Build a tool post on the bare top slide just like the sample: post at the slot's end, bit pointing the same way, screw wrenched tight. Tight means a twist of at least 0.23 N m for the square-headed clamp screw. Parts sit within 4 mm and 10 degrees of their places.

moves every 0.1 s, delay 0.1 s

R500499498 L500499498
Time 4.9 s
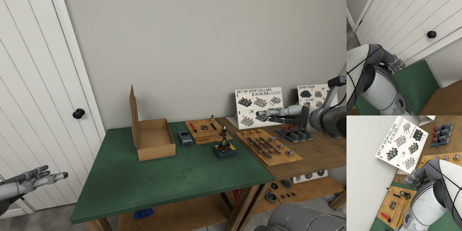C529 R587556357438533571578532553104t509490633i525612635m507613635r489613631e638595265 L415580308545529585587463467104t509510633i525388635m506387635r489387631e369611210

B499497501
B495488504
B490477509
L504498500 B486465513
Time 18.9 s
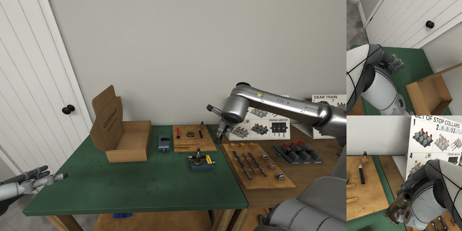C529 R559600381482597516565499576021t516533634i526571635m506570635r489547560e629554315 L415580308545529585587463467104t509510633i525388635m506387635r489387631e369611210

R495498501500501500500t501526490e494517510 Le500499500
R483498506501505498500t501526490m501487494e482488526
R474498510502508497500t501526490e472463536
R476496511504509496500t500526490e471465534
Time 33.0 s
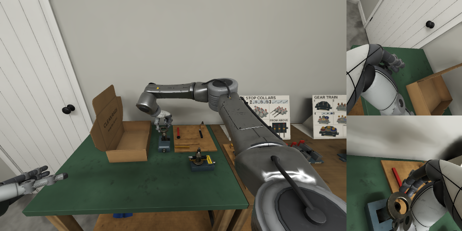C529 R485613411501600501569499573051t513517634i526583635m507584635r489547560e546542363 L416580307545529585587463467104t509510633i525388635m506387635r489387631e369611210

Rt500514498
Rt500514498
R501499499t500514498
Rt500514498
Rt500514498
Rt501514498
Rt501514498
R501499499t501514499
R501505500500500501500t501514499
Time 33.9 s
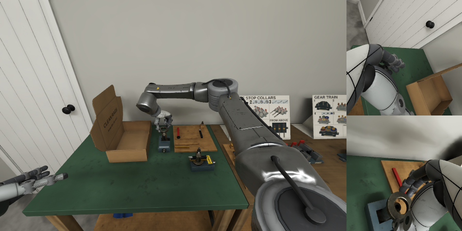C529 R485613412501600501569499573051t513517634i526583635m507584635r489547560e546542363 L416580307545529585587463467104t509510633i525388635m506387635r489387631e369611210

R502511501500500502500t501514498
R502514500t501514498
R501514499t501514498
R500517499t501514498
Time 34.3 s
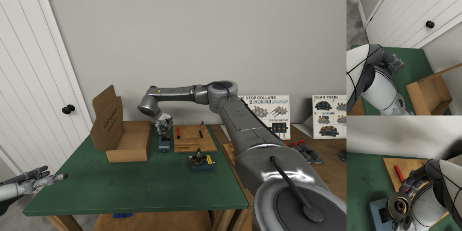C529 R485618412499600500569500573050t513517634i526583635m507584635r489547560e547544363 L416580307545529585587463467104t509510633i525388635m506387635r489387631e369611210

R500519499t501514498
R501520499t501514498
R501520499t501514498
R501516498t501514498
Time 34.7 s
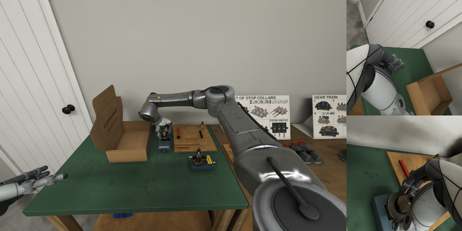C529 R485627412499600500569500573051t513517634i526583635m507584635r489547560e546549363 L416580307545529585587463467104t509510633i525388635m506387635r489387631e369611210

R500510498t501514498
R500504499t501514498
R500500499t501514498
Rt501514498
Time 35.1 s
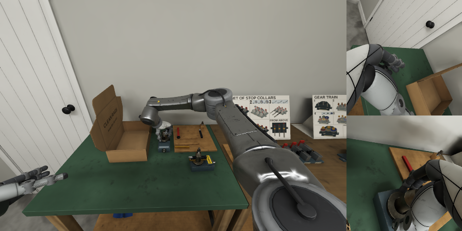C529 R485631412499600501569500573051t513517634i526583635m507584635r489547560e545551363 L416580307545529585587463467104t509510633i525388635m506387635r489387631e369611210

Rt501514498
R501499499t501510499i499495500m500494499
Rt500503500i500498500m500498500
Rt500499500i500501500m500501500
hold
Ri500501500m500501500
Rt500499500i500501500m500501500
Rt500497500i500503500m500503500
Rt499494500i500507500m500506500r500498503
Rt499494500i500508500m500507500r500499505
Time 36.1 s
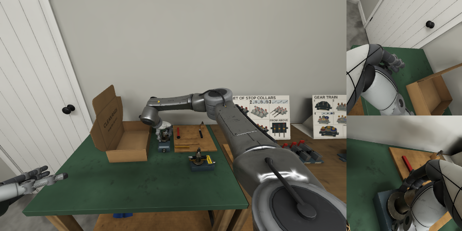C529 R485631412499600501569500573058t512513634i526586635m507587635r489547560e545552364 L416580307545529585587463467104t509510633i525388635m506387635r489387631e369611210

Rr500499506
Rt500499500r500499506
Rr500499505
Rr500498504
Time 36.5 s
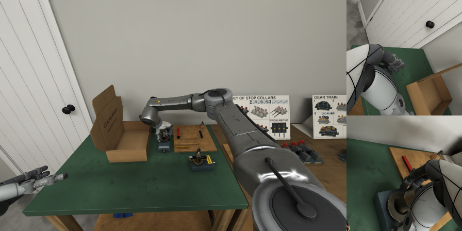C529 R485631412499600501569500573069t512508634i526593635m507593635r489545568e545552364 L416580307545529585587463467104t509510633i525388635m506387635r489387631e369611210

R500498499
Ri499500500
hold
R500497498
